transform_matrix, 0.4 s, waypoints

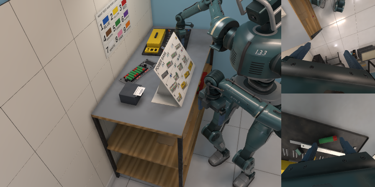R -84 -718 46, 0 0 -100, 35 94 0, 73. L 411 67 223, 0 0 -100, 0 100 0, 110. Base. Camera 973 539 1044, -33 -66 -68, -83 54 -13
right matrix: -0.936 0.352 0.001 -0.084 0.352 0.936 -0.005 -0.718 -0.003 -0.004 -1.000 0.046; gripper: 0.073
left matrix: -1.000 -0.001 0.000 0.411 -0.001 1.000 0.000 0.067 0.000 0.000 -1.000 0.223; gripper: 0.110
base: 0.000 0.000 0.000

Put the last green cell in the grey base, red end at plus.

right matrix: -0.936 0.353 0.001 -0.084 0.353 0.936 -0.005 -0.718 -0.003 -0.005 -1.000 0.029
